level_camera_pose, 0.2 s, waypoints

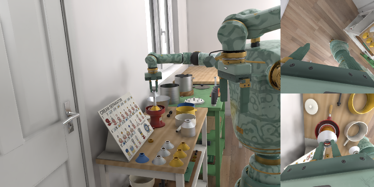R 61 414 1739, 0 100 0, 100 0 4, 25. L 259 238 764, 0 100 0, -16 0 99, 110. Base. Camera 662, -2 24 97, 100 8 0
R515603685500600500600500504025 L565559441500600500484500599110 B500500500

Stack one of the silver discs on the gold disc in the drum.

R515604685500600500600500504015
